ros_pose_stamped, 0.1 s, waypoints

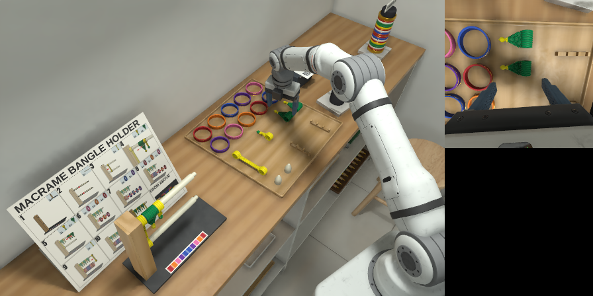R 728 -188 76, -1 -13 -99, -92 -40 6, 88. Base. Camera 15 547 1015, 54 -36 -76, -56 -83 0
pose: {position: {x: 0.7277, y: -0.1880, z: 0.0755}, orientation: {x: 0.835, y: -0.546, z: 0.030, w: 0.058}}
gripper: {position: 0.0876}
base: {forward: 0.0000, left: 0.0000, turn_left: 0.000}

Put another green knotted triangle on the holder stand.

pose: {position: {x: 0.7391, y: -0.2102, z: 0.0595}, orientation: {x: 0.800, y: -0.600, z: -0.002, w: 0.003}}
base: {forward: 0.0002, left: 0.0000, turn_left: 0.001}
